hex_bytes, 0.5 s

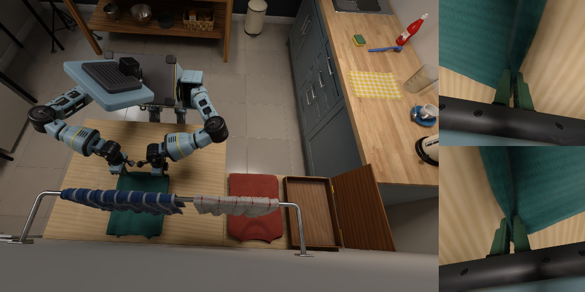R -475 1078 324, -1 97 -23, -4 -23 -97, 8. L -273 1078 313, -2 97 -22, 5 22 97, 7. Base. Camera 1131, 3 91 42, 100 -4 0

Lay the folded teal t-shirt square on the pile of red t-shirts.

7F780657683480B7FFF4E8057DA5807DB8087FFF5C800800800
